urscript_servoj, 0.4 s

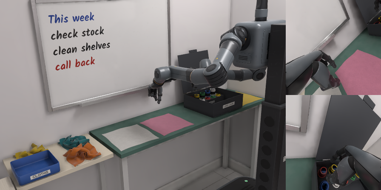R joints 19 2 -60 93 -25 -97 102, 490 59 162, 18 13 -97, 79 -61 7, 22, tips 17 20 123, 26 73 125, 6 44 75, -13 40 67. L joints -34 57 14 121 59 -47 -2, 414 459 178, 3 -1 -100, -98 18 -3, 20, tips 17 -21 124, 26 -71 125, 6 -44 75, -13 -40 67. Torso joints 758. Base. Camera -890 1463 740, 78 -54 -30, -58 -81 -5
servoj([0.3385, 0.0347, -1.0395, 1.6152, -0.4404, -1.6911, 1.7860]) # right
rq_move(195) # right
set_thumb([0.017, 0.020, 0.123]) # right
set_index([0.026, 0.073, 0.125]) # right
set_middle([0.006, 0.044, 0.075]) # right
set_ring([-0.013, 0.040, 0.067]) # right
servoj([-0.5901, 0.9895, 0.2438, 2.1073, 1.0325, -0.8210, -0.0419]) # left
rq_move(202) # left
set_thumb([0.017, -0.021, 0.124]) # left
set_index([0.026, -0.071, 0.125]) # left
set_middle([0.006, -0.044, 0.075]) # left
set_ring([-0.013, -0.040, 0.067]) # left
set_torso([0.758])
set_base([0.000, 0.000, 0.0000])

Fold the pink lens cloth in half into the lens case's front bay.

servoj([0.3926, 0.0560, -1.0621, 1.6539, -0.3380, -1.7251, 1.5759]) # right
set_thumb([0.017, 0.019, 0.123]) # right
set_middle([0.006, 0.044, 0.074]) # right
set_ring([-0.013, 0.040, 0.066]) # right
servoj([-0.5984, 0.9815, 0.2484, 2.0961, 1.0285, -0.8087, -0.0479]) # left
set_index([0.025, -0.070, 0.125]) # left
set_ring([-0.013, -0.040, 0.066]) # left
set_base([0.000, 0.000, 0.0004])
